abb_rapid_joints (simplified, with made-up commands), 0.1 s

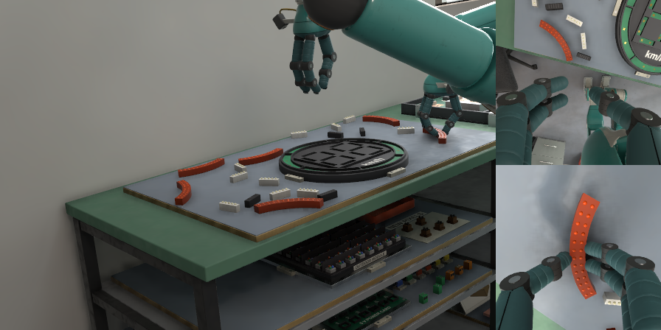R joints 118 96 -89 124 98 -74 10, 441 -290 38, 5 5 -100, 72 69 7, 14, tips 0 -16 145, 12 15 146, -12 15 146. L joints 154 83 -95 106 -58 100 -35, 451 236 251, 0 0 -100, 0 -100 0, 24, tips 0 21 145, 12 -20 146, -12 -20 146. Torso joints 353. Base. Camera -251 1291 463, 62 -74 -27, -78 -62 -9
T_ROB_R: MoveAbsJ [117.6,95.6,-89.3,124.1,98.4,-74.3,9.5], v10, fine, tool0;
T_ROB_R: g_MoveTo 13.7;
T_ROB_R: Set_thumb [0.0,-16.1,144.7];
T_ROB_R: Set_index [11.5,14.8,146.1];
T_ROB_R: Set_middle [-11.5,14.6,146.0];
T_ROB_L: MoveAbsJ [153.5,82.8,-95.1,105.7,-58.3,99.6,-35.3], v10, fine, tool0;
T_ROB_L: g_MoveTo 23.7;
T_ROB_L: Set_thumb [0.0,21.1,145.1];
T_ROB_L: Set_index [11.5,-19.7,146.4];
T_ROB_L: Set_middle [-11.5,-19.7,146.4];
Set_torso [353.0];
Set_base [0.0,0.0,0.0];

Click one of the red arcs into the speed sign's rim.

T_ROB_R: MoveAbsJ [119.5,94.6,-87.6,124.0,100.4,-76.8,10.5], v100, fine, tool0;
T_ROB_R: g_MoveTo 0.0;
T_ROB_R: Set_thumb [0.0,-1.5,138.4];
T_ROB_R: Set_index [11.5,2.8,142.2];
T_ROB_R: Set_middle [-11.5,3.7,142.1];
T_ROB_L: MoveAbsJ [153.5,82.9,-95.1,105.7,-58.3,99.6,-35.3], v10, fine, tool0;
T_ROB_L: g_MoveTo 23.4;
T_ROB_L: Set_thumb [0.0,21.0,145.1];
T_ROB_L: Set_index [11.5,-19.9,146.4];
T_ROB_L: Set_middle [-11.5,-19.9,146.4];
